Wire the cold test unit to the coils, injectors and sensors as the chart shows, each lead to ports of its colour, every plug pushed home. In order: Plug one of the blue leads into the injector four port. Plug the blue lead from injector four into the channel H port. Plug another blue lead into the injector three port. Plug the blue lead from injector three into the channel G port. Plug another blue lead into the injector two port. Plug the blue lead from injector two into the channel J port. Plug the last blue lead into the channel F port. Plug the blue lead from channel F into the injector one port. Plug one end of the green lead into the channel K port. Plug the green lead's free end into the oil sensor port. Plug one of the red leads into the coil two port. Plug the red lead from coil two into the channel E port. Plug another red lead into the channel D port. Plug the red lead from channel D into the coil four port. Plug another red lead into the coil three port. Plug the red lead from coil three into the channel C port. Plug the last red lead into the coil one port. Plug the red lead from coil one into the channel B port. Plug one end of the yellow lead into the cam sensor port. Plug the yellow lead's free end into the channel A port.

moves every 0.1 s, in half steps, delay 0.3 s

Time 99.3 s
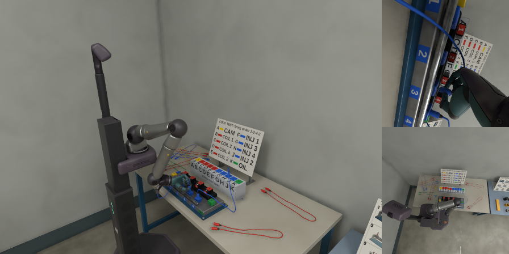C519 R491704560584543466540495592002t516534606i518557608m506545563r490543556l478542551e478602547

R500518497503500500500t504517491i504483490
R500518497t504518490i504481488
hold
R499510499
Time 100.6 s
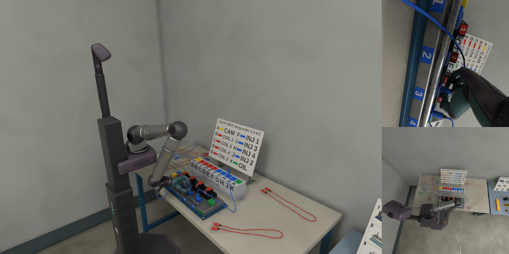C519 R491706560583543466540496592007t517531606i518563607m506543571r490541561l479540556e478604547

R489494506m500500502r500500503l501500502
R478486513i500499500m500500501r500500504
R468476515r500499504
R464454516503500503500e487462499
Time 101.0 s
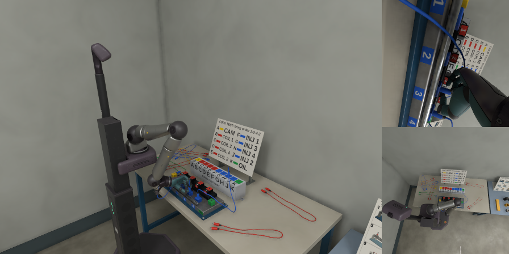C519 R490705560584543465540496592016t517525606i517569608m506543574r490541564l478539559e478604547

R466434518507500507500r500499501
R477410514515498513500t500503499i500497499m500500499r500500498
R489394512522498520500t500501500i500499500m500501500
R503386508530500527500t500503499i500497499m500500499
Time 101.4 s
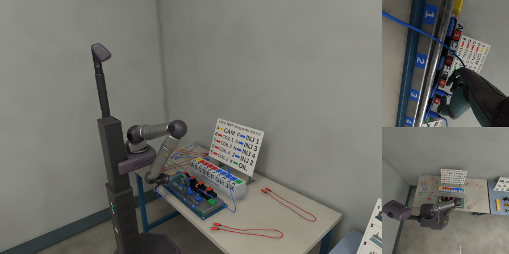C519 R485699562583545466540495592015t517525606i517568608m506543574r490540568l479539559e477599547

R516386509536504532500t500499500i500500501m500500501
R528392511539506535500t500500501
R535400515539510535500
R539414522540514533500
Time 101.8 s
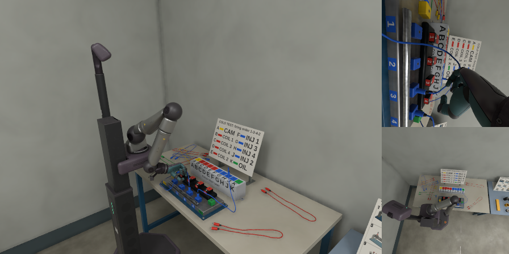C519 R485683564576559474541487590012t517528606i518565607m506543574r490540566l479539559e469572560

R544428529539518532500
R552448538538522529500
R557466548537526525500i500500499
R559486558537530522500
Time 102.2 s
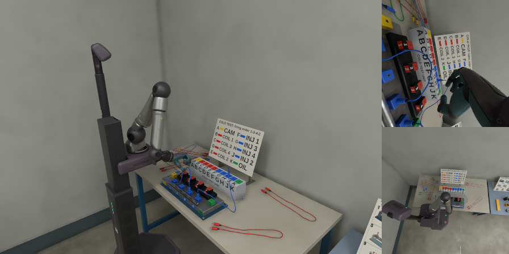C519 R491669568562577485549477584013t517527607i517566608m506543575r490540566l479539559e453552579

R559502569535534518500
R558518576533538514500
R556530585532540510500
R549542589529542507500
